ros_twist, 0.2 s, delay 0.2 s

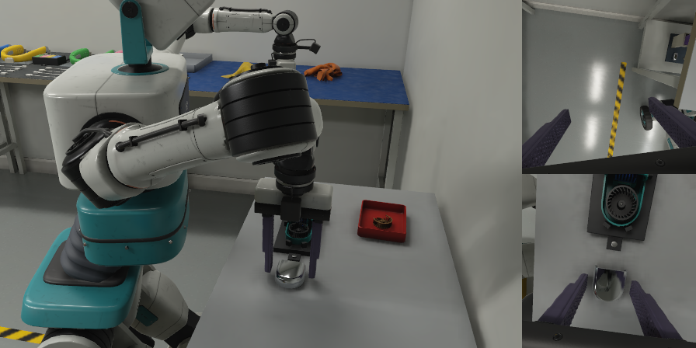R 335 -156 847, 0 0 -100, 96 -27 0, 70. L 388 454 940, 0 0 -100, 0 -100 0, 128. Base. Camera 224 -868 1373, 7 90 -43, 100 -7 1

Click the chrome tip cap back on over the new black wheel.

right_twist: {linear: {x: -0.001, y: 0.000, z: -0.003}, angular: {x: 0.00, y: 0.00, z: 0.00}}
right_gripper: {position: 0.040}
left_twist: {linear: {x: 0.000, y: 0.000, z: 0.000}, angular: {x: 0.00, y: 0.00, z: 0.00}}
left_gripper: {position: 0.128}
cmd_vel: {linear: {x: 0.000, y: 0.000}, angular: {z: 0.00}}
